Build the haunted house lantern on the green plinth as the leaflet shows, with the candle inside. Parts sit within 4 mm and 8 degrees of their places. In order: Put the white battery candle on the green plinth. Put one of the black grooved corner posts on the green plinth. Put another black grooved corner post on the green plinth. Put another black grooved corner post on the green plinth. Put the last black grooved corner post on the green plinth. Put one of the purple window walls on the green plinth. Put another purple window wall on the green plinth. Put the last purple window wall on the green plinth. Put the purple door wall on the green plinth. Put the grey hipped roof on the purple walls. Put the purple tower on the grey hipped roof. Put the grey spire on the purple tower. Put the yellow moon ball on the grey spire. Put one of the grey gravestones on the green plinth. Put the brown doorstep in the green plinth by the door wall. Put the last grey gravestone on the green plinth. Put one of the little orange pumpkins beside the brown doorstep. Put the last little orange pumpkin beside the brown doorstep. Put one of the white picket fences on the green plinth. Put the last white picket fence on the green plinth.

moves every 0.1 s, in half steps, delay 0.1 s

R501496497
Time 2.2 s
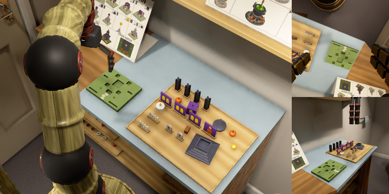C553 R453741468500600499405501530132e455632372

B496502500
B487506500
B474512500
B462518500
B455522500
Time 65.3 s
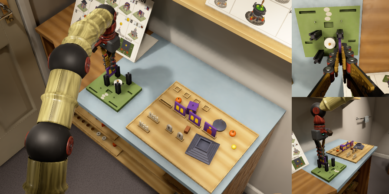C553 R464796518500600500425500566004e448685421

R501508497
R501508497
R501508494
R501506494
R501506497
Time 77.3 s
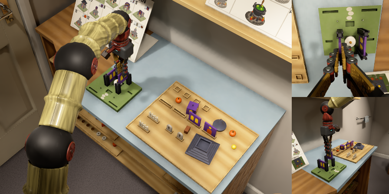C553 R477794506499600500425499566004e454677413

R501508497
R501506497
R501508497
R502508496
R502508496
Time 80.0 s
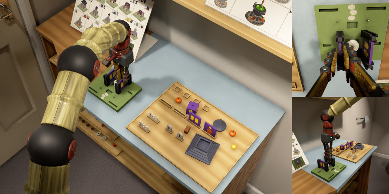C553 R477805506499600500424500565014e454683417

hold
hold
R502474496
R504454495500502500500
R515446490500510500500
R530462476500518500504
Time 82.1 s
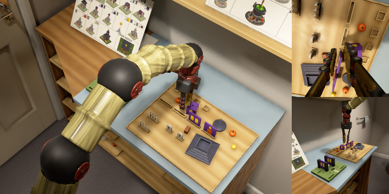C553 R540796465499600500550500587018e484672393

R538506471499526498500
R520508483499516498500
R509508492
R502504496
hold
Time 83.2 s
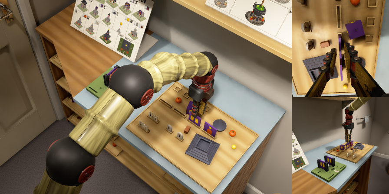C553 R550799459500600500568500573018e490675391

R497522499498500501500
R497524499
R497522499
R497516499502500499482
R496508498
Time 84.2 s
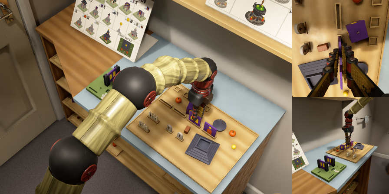C553 R550807459499600499568501573005e491679393

hold
hold
hold
hold
R494496499
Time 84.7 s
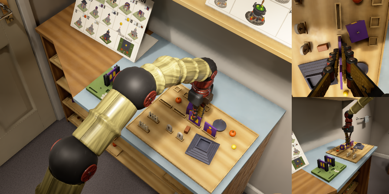C553 R550807459499600499568501574004e491679393

R493494500
hold
hold
hold
R496480500
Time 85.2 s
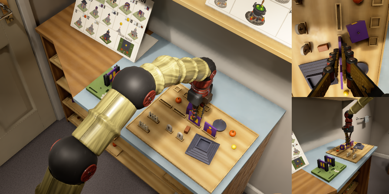C553 R550806459500600499568501573004e491679393

R494462502
R485440510
R471432518
R452440533
R434456546
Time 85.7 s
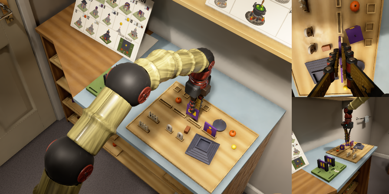C553 R546795462500600500568500573004e488674392

R420470560500498500500
R412478567
R410482566
R410482566
R408480565
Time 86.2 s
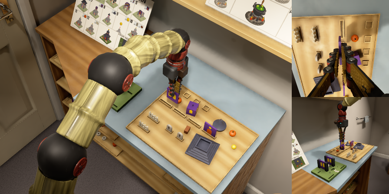C553 R528790477500600499567500574004e477671398

R408480565
R410480566503498501500
R411482568
R410484566
R411482565
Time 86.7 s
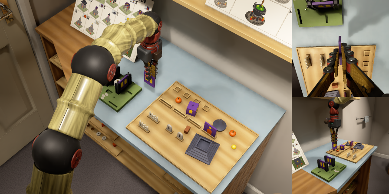C553 R503785497500600500567500575004e466673406

R411480565
R415484563
R424490555502498499500
R438498544
R456506532
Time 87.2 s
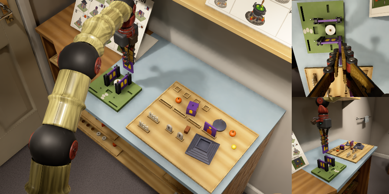C553 R481783514501600500566499575004e456679415

R472512520
R486518509
R495514503
R499508498
hold
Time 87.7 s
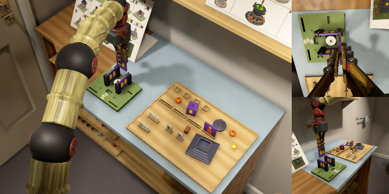C553 R476787518501600500566499575004e453684419

hold
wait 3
R504498495
hold
hold
hold
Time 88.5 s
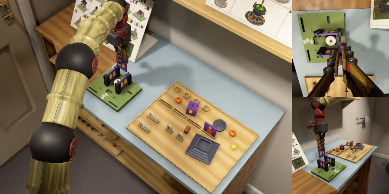C553 R476787518501600500566499575004e453684419

R502498496
R502502496
R504506495
R502508496
R502508496
R501508497
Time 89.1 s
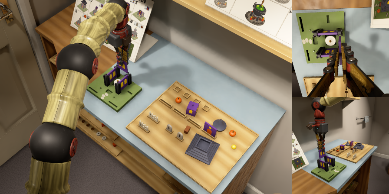C553 R476789518501600500566499575004e453685420

R500508496
R500508496
R502508496
R503506498
R502508499
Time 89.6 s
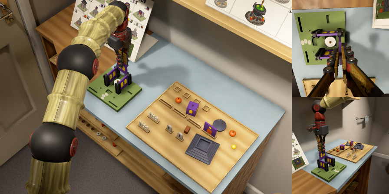C553 R476792518501600500566499575004e453686420

R501508497
R500508496
R501506497
R501506497
R502508496
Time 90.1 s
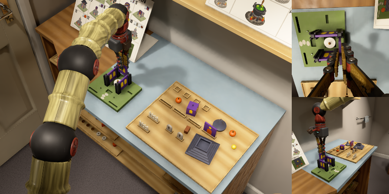C553 R476795518501600500566499575004e453687421

R502508496
R502508496
R501508497
R501508497
R501508497
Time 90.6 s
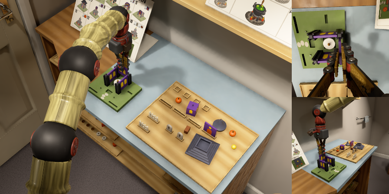C553 R476798518501600500566499575004e454689422

R501508497
R500508496
R502508496
R502508496
R502508496
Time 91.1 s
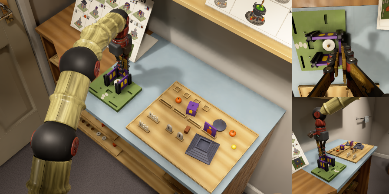C553 R476801518501600500566499575004e454690422

R501508497
R501508497
R501506497
hold
hold
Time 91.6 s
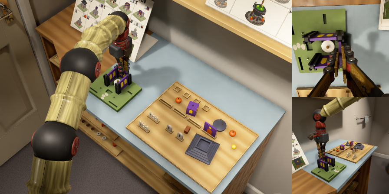C553 R476804518501600500566499575004e454692423

hold
R500496496500500500510
R501496497498500501508
hold
R502496496
hold
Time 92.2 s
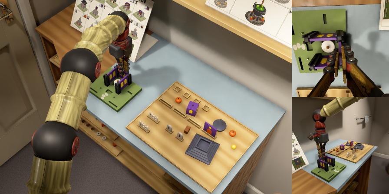C553 R476804518501600500566500575004e454693423

hold
hold
hold
R501476497
R502454496
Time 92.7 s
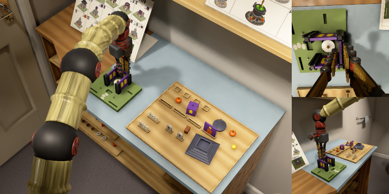C553 R476804518501600500566500575014e454692423

R513446487
R530458472500500500504
R551474456
R569486445
R583496433
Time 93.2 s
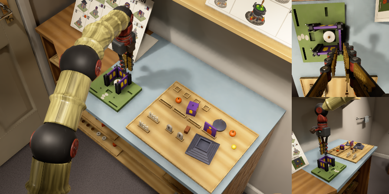C553 R482795513501600500566499575014e456685418

R590496429
R591498426500502500500
R590498425
R590498425
R591498426
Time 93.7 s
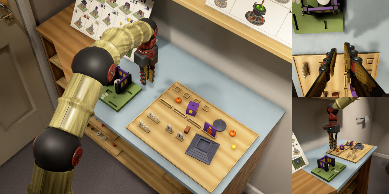C553 R503795496500600500567500575018e467677408

R591498426
R592500425
R591498426
R591498426
R589496427499502498500
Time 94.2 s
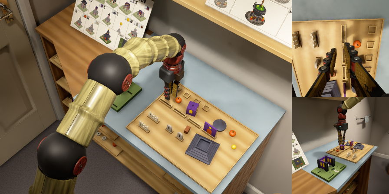C553 R527796477500600500567500575018e478673399

R588498426
R588498426
R586500427
R579500431
R570502439
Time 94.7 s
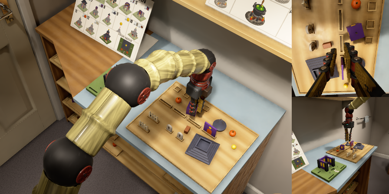C553 R548796459500600500567500574018e489673390

R554504454
R538506467
R520506480
R510506489
R501504494500502500500
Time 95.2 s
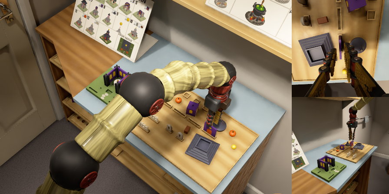C553 R563798447500600500567500574018e496675385

R501500497
hold
hold
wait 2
R494496499
R493496500
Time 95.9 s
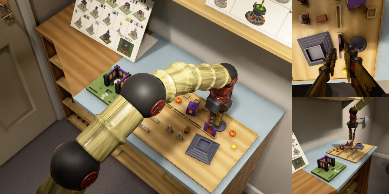C553 R564799446500600500568500573018e497675385

R493496500
hold
hold
hold
R497504499
R497512499
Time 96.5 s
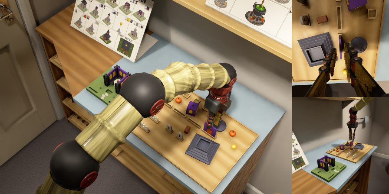C553 R563799446500600500568500573018e496675385

R497522499498500501500
R498524501
R497522499
R497514499501500497482
R498508497
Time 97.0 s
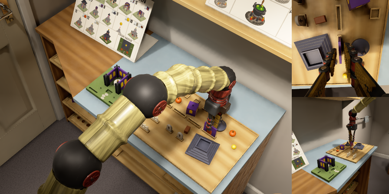C553 R563805447499600499568501573018e498679387

R496502498500500500500
hold
hold
hold
hold
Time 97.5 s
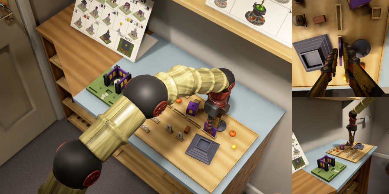C553 R563807447499600499568501573008e498679387

hold
hold
R499480498
R494464499
R481450507
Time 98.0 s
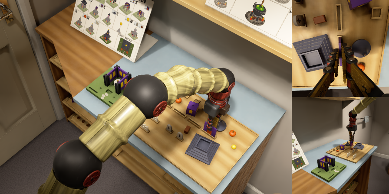C553 R563806447499600499568501573004e498679387

R463452516
R444458531
R425468542500498500500
R410476549
R405480552
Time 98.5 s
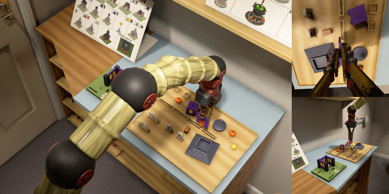C553 R553796453500600499568501574004e490672387

R403480552
R403480552
R404480554
R404482554
R404480554503498501500
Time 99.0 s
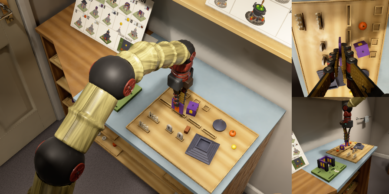C553 R529792467500600499567501574004e477667393

R404480554
R403480552
R403482552
R404482554
R405482552
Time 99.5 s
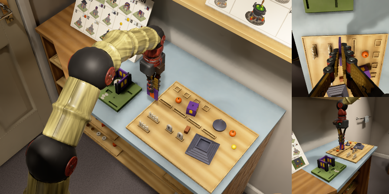C553 R505787482501600500567500575004e465666398

R405480552
R404480551
R406482550
R410484549501498502500
R422490545
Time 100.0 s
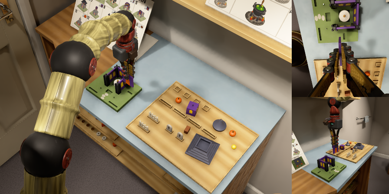C553 R480784496501600500567500575004e454667405

R435498536
R456508523
R471512514
R486516504
R494514502503500501500
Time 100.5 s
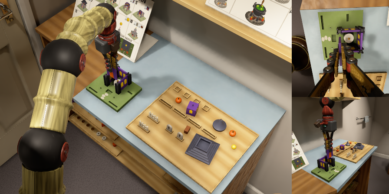C553 R466784505501600500566500575004e447671410

R499508498
hold
hold
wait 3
R503496498
R507496496
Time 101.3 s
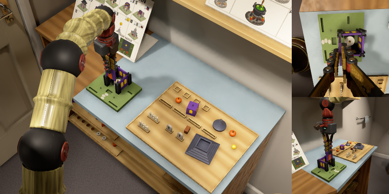C553 R464787506500600501566499575004e447672411

hold
hold
hold
R501498497
R501502497
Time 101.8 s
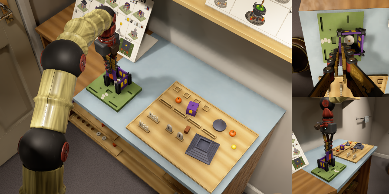C553 R465787506500600501566499575004e447672411

R500506496
R500508496
R500508496
R501508497
R501508497
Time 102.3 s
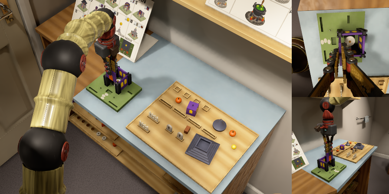C553 R464790506500600501566499575004e447673411

R502508496
R502508496
R502508496
R501508497
R501508497
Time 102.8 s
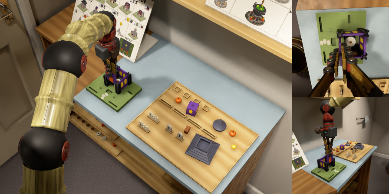C553 R465793505500600501566499575004e447674412

R501508497
R501508497
R501508497
R501508497
R502508496
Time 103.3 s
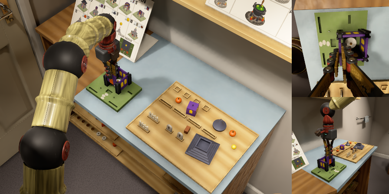C553 R464796506500600501566499575004e447676413

R502508496
R502508496
R501508497
R501508497
R501508497
